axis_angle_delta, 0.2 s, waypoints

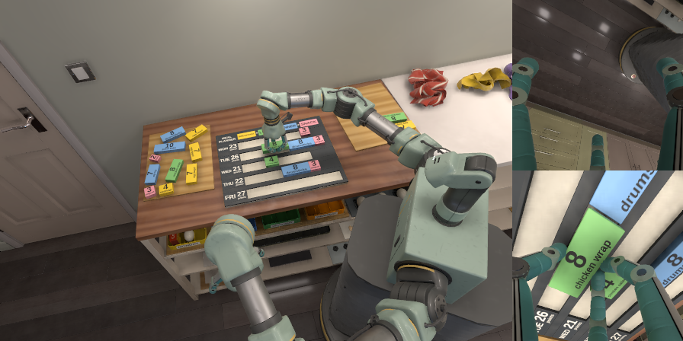R 603 -276 53, -5 2 -100, -57 82 4, 31, tips 0 -49 147, 9 6 147, -9 6 146. L 424 335 289, 0 0 -100, 0 -100 0, 142, tips 0 82 147, 71 -41 147, -71 -41 147. Base. Camera 237 520 1041, 32 -53 -79, -91 -40 -10

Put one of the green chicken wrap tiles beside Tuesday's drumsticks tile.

right position: 0.1 0.0 -1.5; rotation: -0.89 -0.01 0.46 0.6; gripper: 1.6; thumb: 0.0 1.3 -0.2; index: -0.5 -0.8 -0.4; middle: 0.5 -0.6 -0.3
left position: 0.0 0.1 0.0
base: 0.0 0.0 0.0
